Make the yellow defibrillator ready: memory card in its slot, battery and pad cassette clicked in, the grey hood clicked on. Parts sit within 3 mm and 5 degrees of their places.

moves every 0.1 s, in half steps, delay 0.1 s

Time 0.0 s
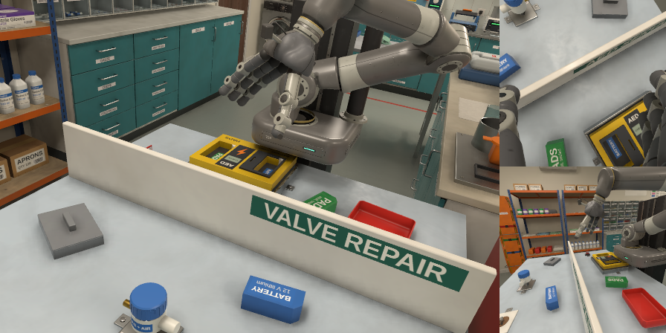C529 R511577450453586478448493585152t500408676i530590678m500590678r470590678e628545506

hold
Ri500503499r500503499
Ri500513494r500513494
Ri500521490r500521490
Ri500528482r500528482
Ri500521485r500521485
Ri500512490r500512490
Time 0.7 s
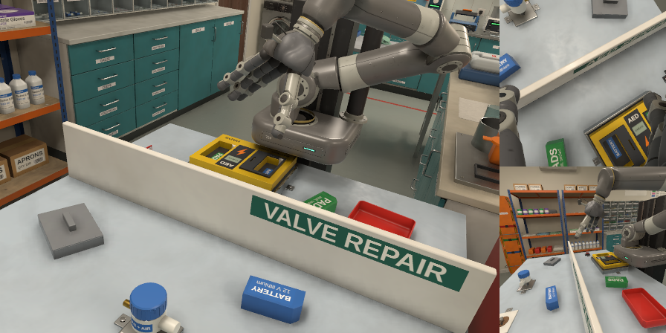C529 R511577450453586478448493585152t500408676i530606671m500590678r470606671e628545506

hold
Ri500508494r500508494
Ri500507494r500507494
Ri500505496r500505496 B497500500
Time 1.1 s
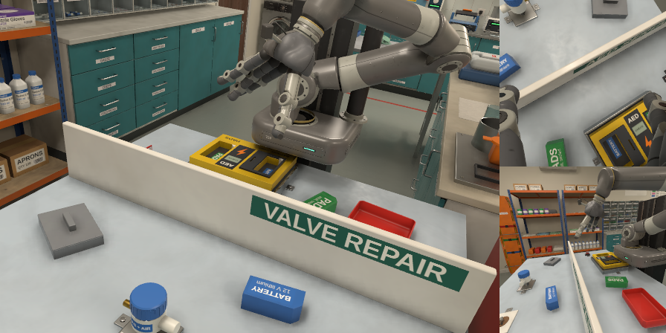C529 R511577450453586478448493585152t500407676i530619662m500590678r470619662e628545506

Ri500503497r500503497 B489500500
B478500500
Ri500502498r500502498 B467500500
B458500500
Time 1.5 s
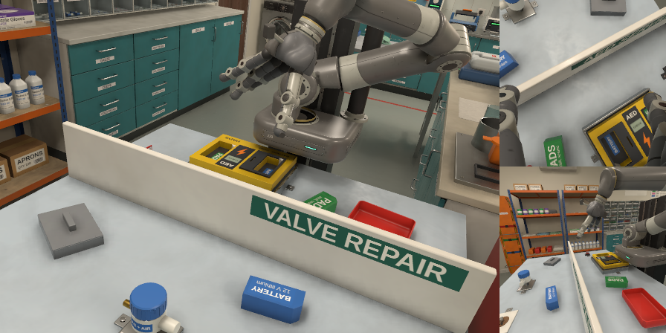C529 R512577454453586478448493585152t500407676i530622659m500590678r470622659e630545510

B450500500
B444500500
B439500500
B435500500
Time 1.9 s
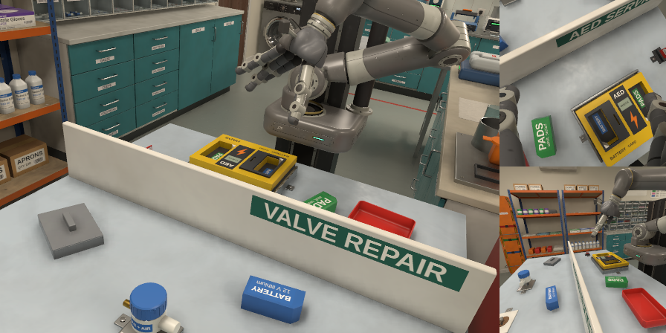C529 R522577473453586478448493585152t500407676i530623659m500590678r470623659e639545529

B433500499
B434500499
B437500500
B441500500
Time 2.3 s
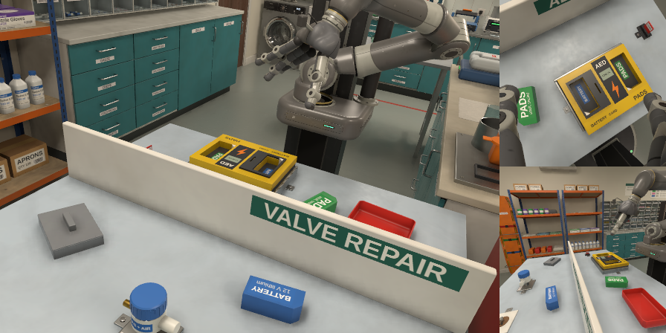C529 R533577496453586478448493585152t500407676i530623659m500590678r470623659e652545555

B447500500
B454500500
B463500500
B473500500
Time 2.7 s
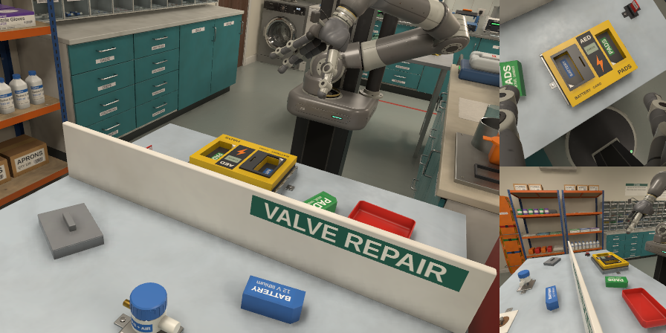C529 R544577521453586478448494585152t500407676i530623659m500590678r470623659e662545577

B484500500
B494500500
hold
hold
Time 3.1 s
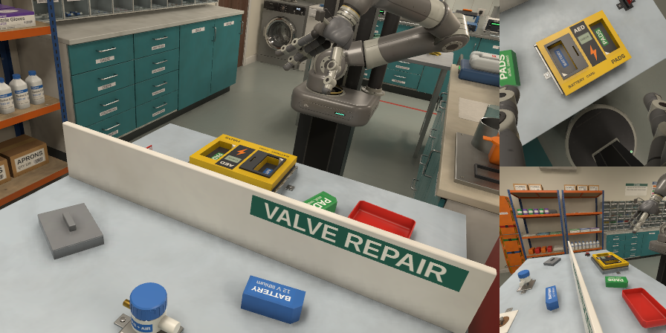C529 R548577528453586478448494585152t500407676i530623659m500590678r470623659e666545584

hold
R499500502t500501500i500502498m500499500r500502498
R488506499499498502500t500509500m500491500
R477510498499496502500t500512500m500488500
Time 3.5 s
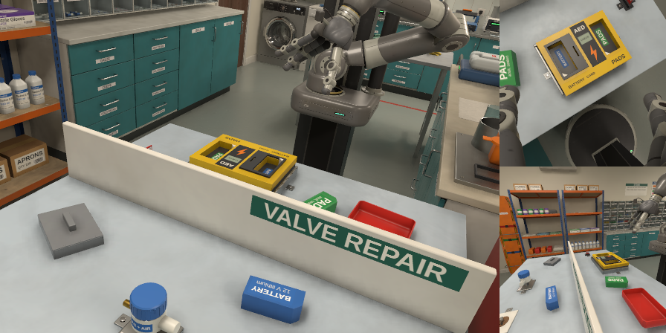C529 R548577528453586478448493585152t500407676i530623659m500590678r470623659e666545584

R467514498496494502500t500511500m500489500
R460516497493492502500t500509499m500490499
R453518500492492504500t500508499m500489499
R448518499491490506500t500507499m500489499
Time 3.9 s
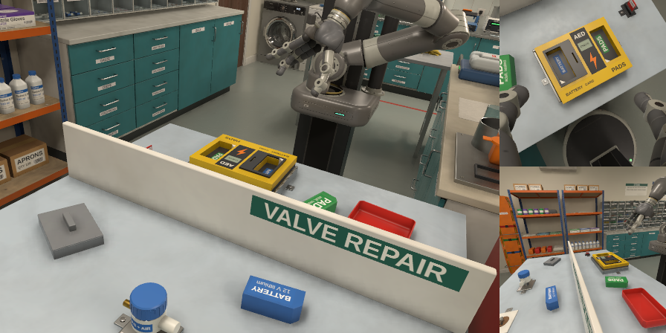C529 R541580527453584474444495583133t500420676i530622659m500576679r470622659e663542581

R447520498491488506500t500507500m500488500
R445518496490490507500t500507500m500487500
R442520497490490507500t500507500m500487500
R442520497492490507500t500508500m500487500
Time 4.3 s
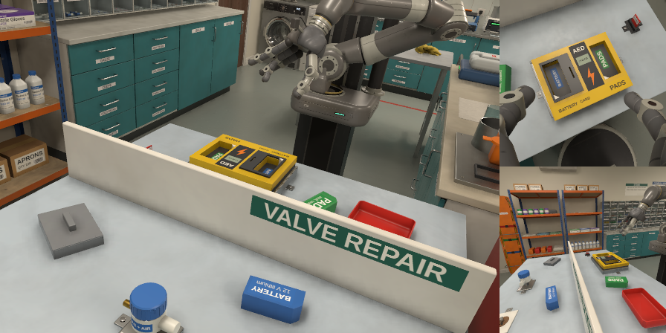C529 R529584526453581465438498578111t500428676i530622659m500562678r470622659e657535577

R442520497492492507500t500509500m500487500e453448490
R444520495492492507500t500509500m500488500
R445520496494494508500t500510500m500488500
R444520495494494508500t500510500m500488500
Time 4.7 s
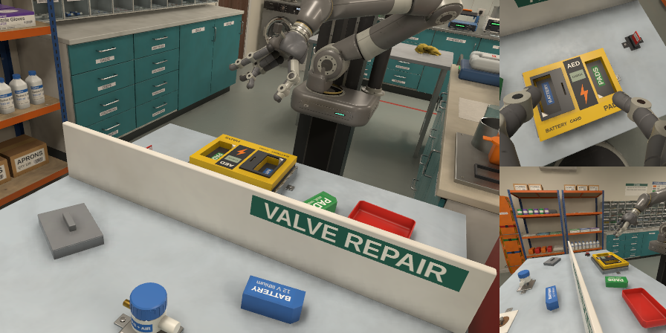C529 R517589525452577457432499574087t500437676i530622659m500547678r470622659e646523574

R445522494495494506500t500510500m500488500
R444522495497494508500t500510500m500495500
R445522494497494508500t500511500m500495500
R445522494498496506500t500512500m500496500
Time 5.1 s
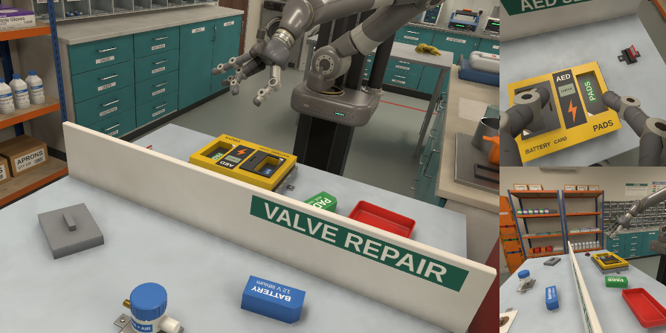C529 R504593524451573452429498570064t500447676i530622659m500534678r470622659e631513571

R445520494500496507500t500512500e426468489
R445522494500496507500t500512500m500498500e424472491
R446522495501496506500t500503499i500502498m500495499r500502498e426480485
R445522494501496506500t500514496i500499500m500477493r500499500e430490477
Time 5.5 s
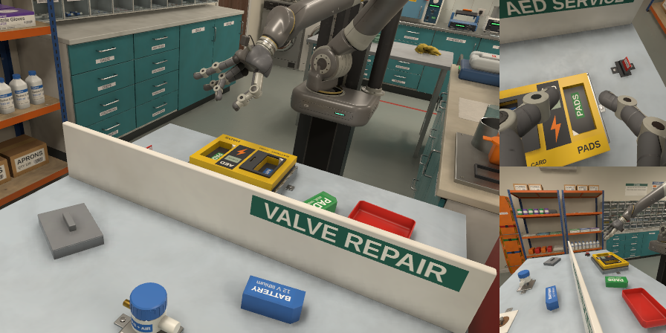C529 R492598522449570450427495568048t500460676i530622659m500531678r470622659e615505568

R445522494499494504500t500505500i500503497m500500501r500503497e432496471
R445522494500494503500t500514497i500502498m500485495r500502498e434504468
R444522495502496504500t500500502i500503497m500513504r500503497e436510465
R445522494502496504500i500503497m500509502r500503497e440514463
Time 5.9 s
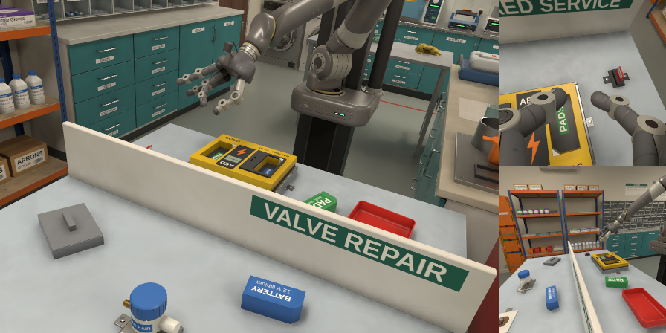C529 R480603521449569449424493565029t500469675i530620661m500521676r470620661e599504562

R445522494502494501500e439518462
R445522494503494500500i500507494r500507494
R445522496503494500500
R446522495503492500500t500499500
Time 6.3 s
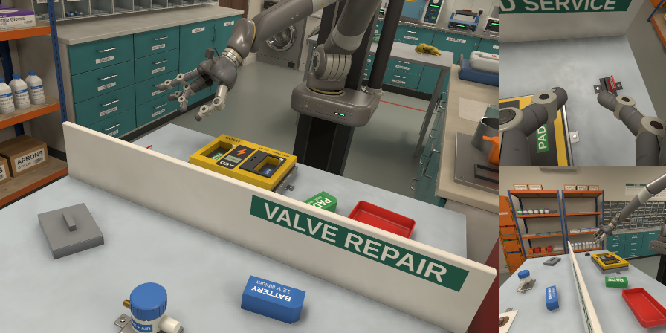C529 R468608519451570448422491561038t500468676i530618662m500529678r470618662e586508554

R445524496502492497500
R445524496502492497500
R445524496502492497500
R448524496504492495500
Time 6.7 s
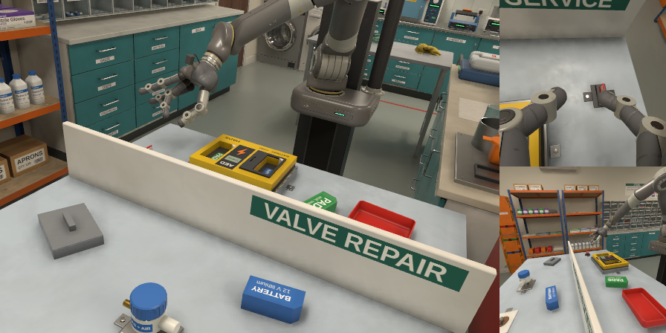C529 R456614518455572446418491556039t500467676i530625657m500530678r470625657e571514548

R452524497504492495500
R457524498504492495500
R463526500501492496500
R468528499501494496500
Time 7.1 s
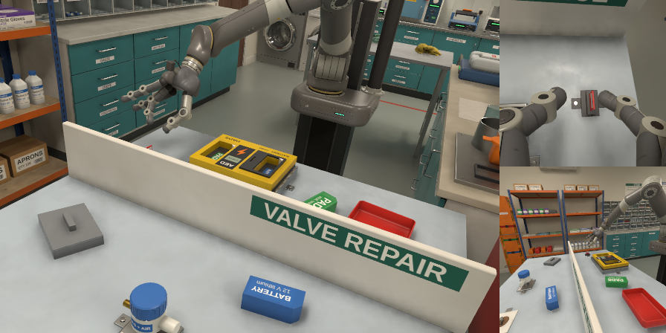C529 R446619517461574446414492551039t500467676i530625657m500530678r470625657e558520545

R476528499501496498500
R484526498501498498500
R491524498
R494522501500498500500
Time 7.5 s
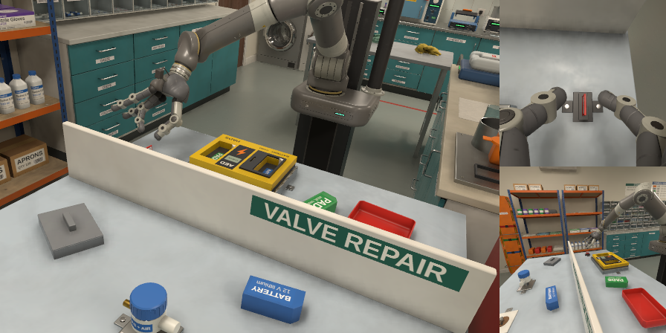C529 R440625516465576445412494547039t500467676i530625657m500530678r470625657e550526543

R497520500
R499514502
R500508500
hold
